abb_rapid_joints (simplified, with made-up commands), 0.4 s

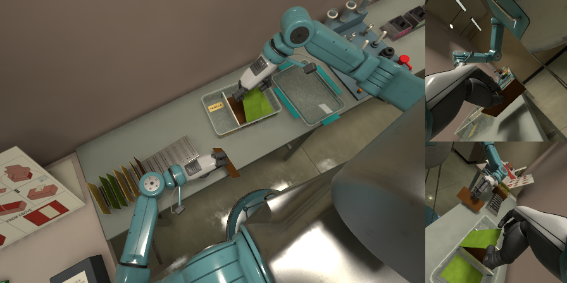R joints 56 19 -46 101 71 -89 -30, 436 -21 154, 0 -2 -100, -3 100 -2, 33, tips 16 15 108, 16 80 110, 6 45 66. L joints -3 50 -20 113 120 -54 -90, 302 136 67, 5 -64 -76, -6 76 -65, 0, tips 15 -39 124, 21 -54 126, 4 -52 126. Torso joints 311. Base. Camera 134 204 786, 32 -9 -94, -40 -91 -5
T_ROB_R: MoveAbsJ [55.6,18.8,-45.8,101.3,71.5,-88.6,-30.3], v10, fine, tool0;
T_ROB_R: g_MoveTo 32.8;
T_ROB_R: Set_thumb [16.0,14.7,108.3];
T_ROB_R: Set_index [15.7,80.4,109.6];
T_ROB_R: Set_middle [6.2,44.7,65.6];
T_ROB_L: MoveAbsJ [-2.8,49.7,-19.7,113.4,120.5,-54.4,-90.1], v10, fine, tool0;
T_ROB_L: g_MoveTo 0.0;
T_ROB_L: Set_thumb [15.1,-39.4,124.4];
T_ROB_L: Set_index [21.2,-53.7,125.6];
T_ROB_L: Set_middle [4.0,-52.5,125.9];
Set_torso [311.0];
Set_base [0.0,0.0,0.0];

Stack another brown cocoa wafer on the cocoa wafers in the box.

T_ROB_R: MoveAbsJ [56.0,24.9,-41.8,97.0,75.0,-89.2,-37.0], v200, fine, tool0;
T_ROB_R: g_MoveTo 17.3;
T_ROB_R: Set_thumb [15.8,18.0,107.6];
T_ROB_R: Set_index [16.3,75.4,108.6];
T_ROB_R: Set_middle [6.3,44.7,65.5];
T_ROB_L: MoveAbsJ [-2.7,48.6,-20.3,111.7,120.3,-55.0,-91.5], v30, fine, tool0;
T_ROB_L: g_MoveTo 0.1;
T_ROB_L: Set_thumb [15.2,-45.2,122.7];
T_ROB_L: Set_index [20.4,-50.3,124.4];
T_ROB_L: Set_middle [4.2,-49.8,124.7];
Set_base [-0.2,-0.1,0.0];
